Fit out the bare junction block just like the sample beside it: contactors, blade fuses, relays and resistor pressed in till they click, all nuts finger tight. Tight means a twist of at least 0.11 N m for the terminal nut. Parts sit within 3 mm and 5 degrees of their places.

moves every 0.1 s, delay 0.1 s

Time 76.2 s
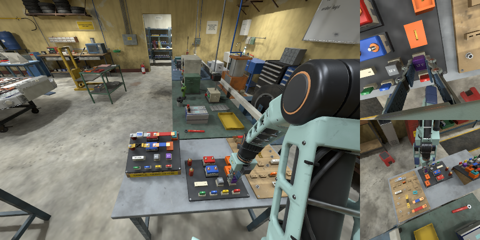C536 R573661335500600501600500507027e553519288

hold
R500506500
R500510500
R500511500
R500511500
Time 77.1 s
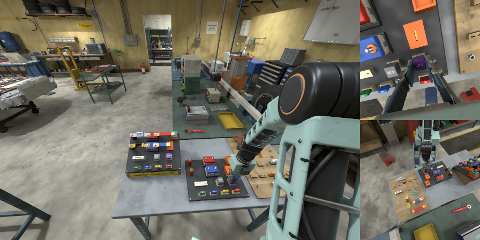C536 R573663336500600501600500507027e554520290

R500501500
R500499500
R500498500
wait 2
R500498500500500500511
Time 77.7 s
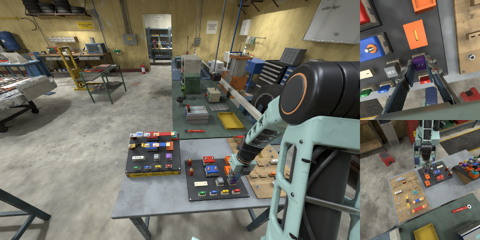C536 R573663335500600501600500507027e553520289

hold
hold
hold
hold
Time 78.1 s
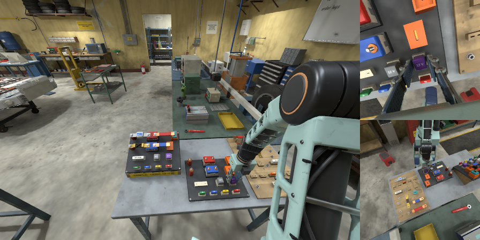C536 R573662335500600501600500507038e553520289

hold
R500489500
R501477500500499500500
R505464502500495500500
R511459504500490500500
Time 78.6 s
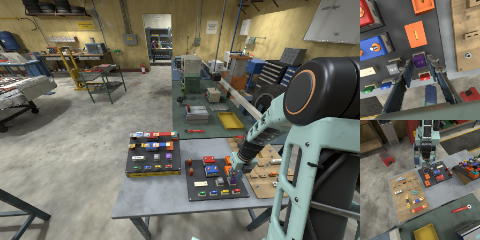C536 R573657335500600501600500508038e552517286

R526467510500483500500
R540482515500478500494
R547493519499477500500
R548498519499476500500
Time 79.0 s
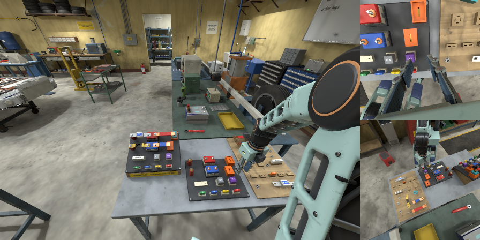C536 R587643340500600501594499535038e558516282

R549500518500476500500
R549501518501476500500e525516516
R549501519501476499500e526518515
R548500519501477499500e528520513
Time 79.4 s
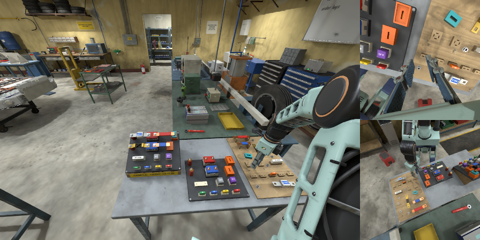C536 R605643347500600500578501563032e567522287

R548500518501477499500
R549500518501476500500
R548501518501476500500
R548502518501476499500
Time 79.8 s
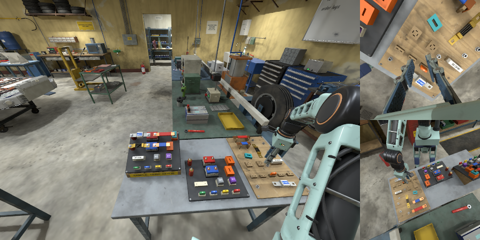C536 R627643355500600500551500586032e581532293

R547506519501476499500
R545511518501477499500
R539520515501478499500
R528526511501481499500
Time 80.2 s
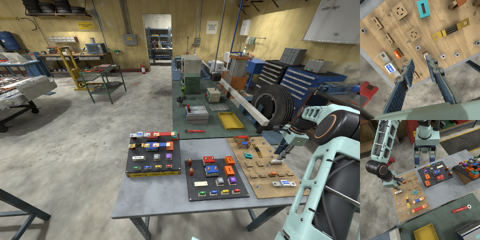C536 R649646364500600500513500599032e597554300

R515525507501486499500
R506518504501490499500
R502508501
hold
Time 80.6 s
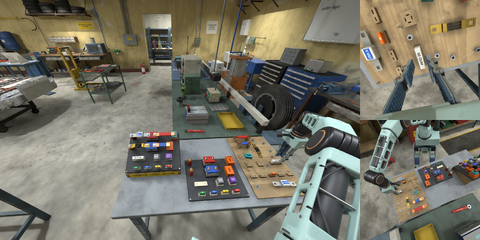C536 R656656366500600500494500600032e601562301

hold
R499500501
hold
hold
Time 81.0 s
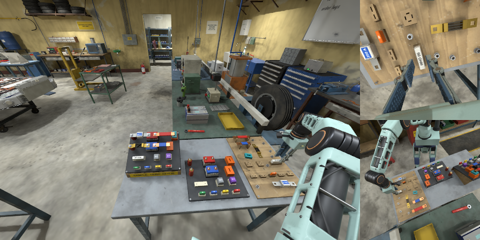C536 R656656366501600501494499600032e601562301

R500508500
R500516500
R500518500
R500514500
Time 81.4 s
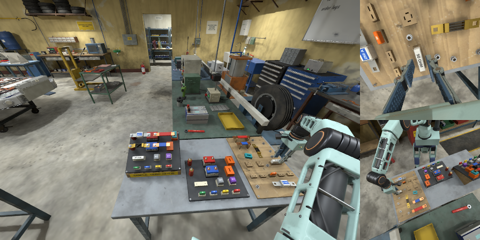C536 R656659366500600501494500600032e601563302

R499509499
R500504500
hold
hold
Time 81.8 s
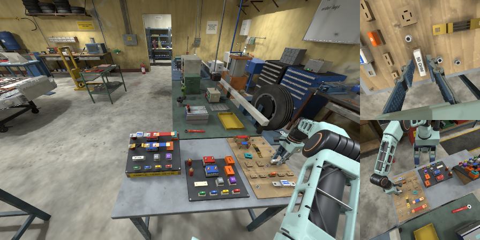C536 R655663366501600501494499600032e602565302

R500500500500500500468
hold
hold
hold
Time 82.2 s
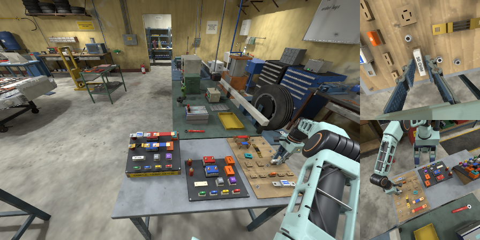C536 R655663366501600501494499600022e602565302

hold
hold
hold
hold
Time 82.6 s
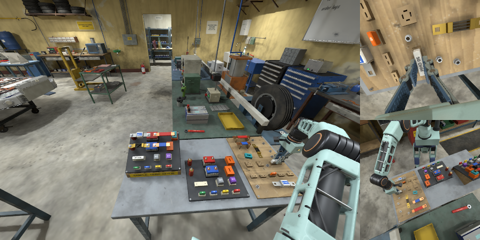C536 R655664366501600501494499600015e602565302

R500488500
R498476500
R490465497
R478464494
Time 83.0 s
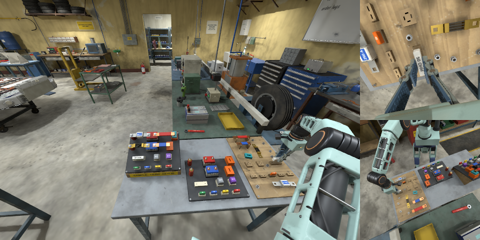C536 R655657366501600501494499600015e601562301

R465472491
R454485487
R449495486
R448498486
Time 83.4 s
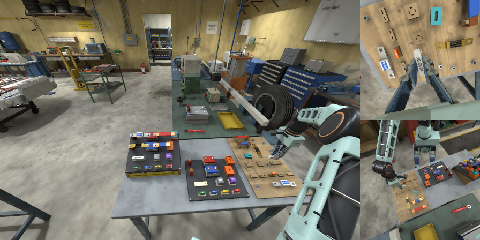C536 R635647361501600501494499600015e590540295

R448500485
R449500486
R448500486
R448499486e473480492
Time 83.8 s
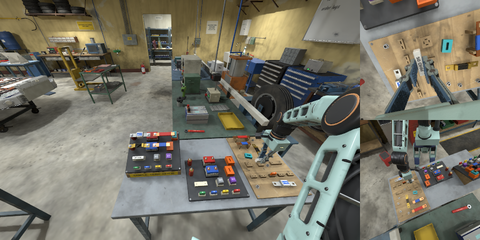C536 R616647356501600501493499600015e581531291

R448500486
R449500486
R449500486
R449499486
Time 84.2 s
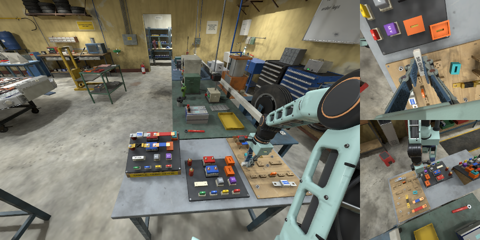C536 R590647349501600501493499600015e567520285

R449499486
R448500485
R449500486
R448500486
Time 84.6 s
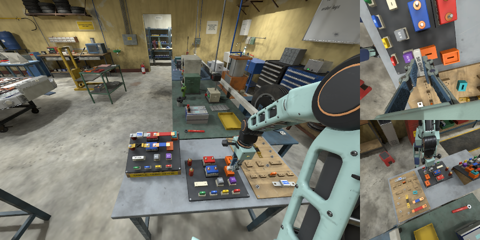C536 R570647343501600501493499600015e559516281

R448500486
R449500486
R449503486
R450508487
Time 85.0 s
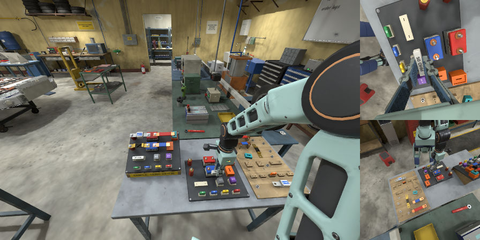C536 R545647336501600501493499600015e548513277

R457517489
R466523491
R480522494
R492517498
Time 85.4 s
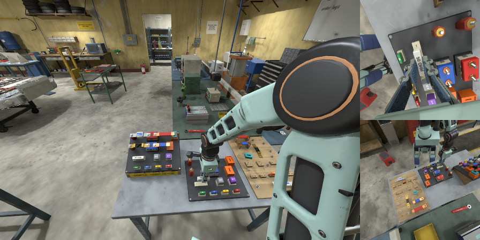C536 R530655332501600501493499600015e544514280

R499511500
R500506500
hold
hold
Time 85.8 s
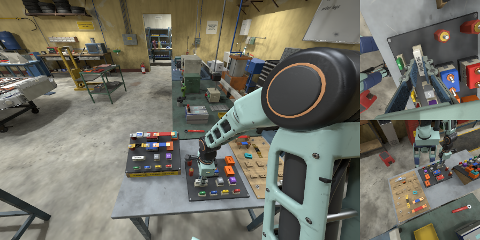C536 R529659332500600501493499600015e543516285

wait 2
R500501500
R500503500
R500504500
R500503500
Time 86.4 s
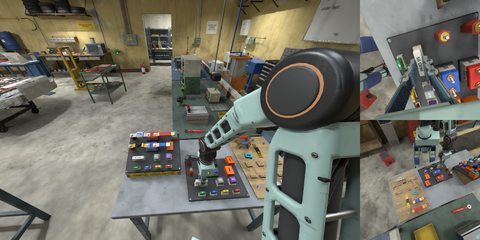C536 R529660332500600501493499600015e543517285

R500503500
R501504500
hold
R500502499
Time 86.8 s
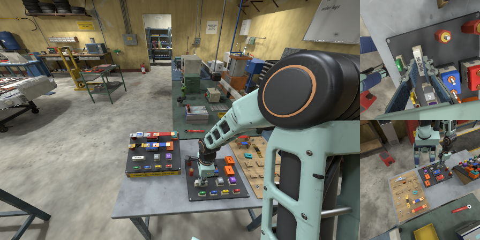C536 R529661332500600501493499600015e543517287

hold
hold
R500506499
R500511499
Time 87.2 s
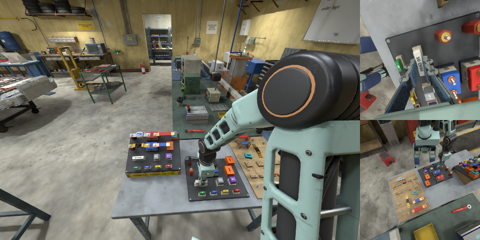C536 R529661332500600501493499600015e543517287

R501512499
R501513500
hold
hold
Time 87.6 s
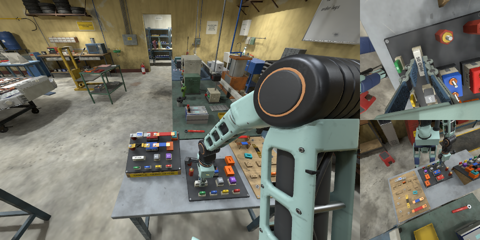C536 R529663333500600501493499600015e543519289

R501505499
R500501499
R500499499
R500498499
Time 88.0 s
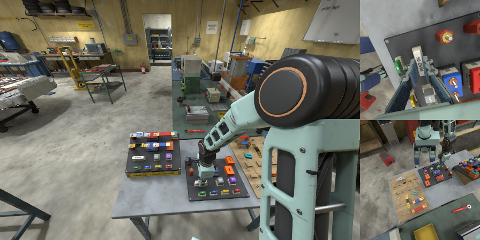C536 R529663332500600501493499600015e543518288

hold
hold
R501498500500500500511
hold
hold
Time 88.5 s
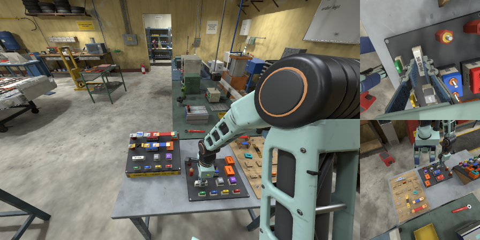C536 R529663332500600501493499600023e543518288

hold
hold
hold
R500487500
R501474501500500500518
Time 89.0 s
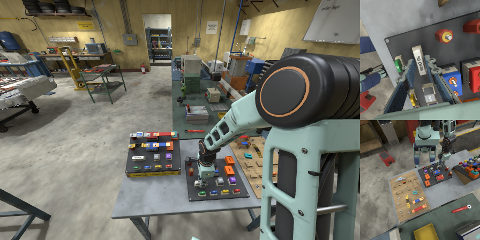C536 R529663332500600501493499600026e543518288

R509464504500502500500
R520463510499503500500
R533474518499504500500
R544488524499505500500e512502504
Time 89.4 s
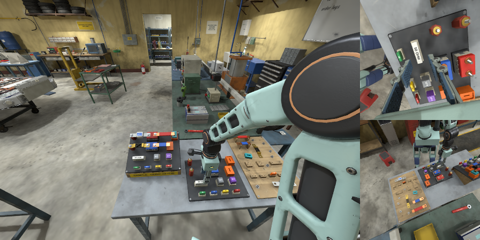C536 R536647336500600501496499600044e547512277

R549496527500505500500e514507513
R550499527500505500500e517509516
R550500526500505500500
R549501526500505500500
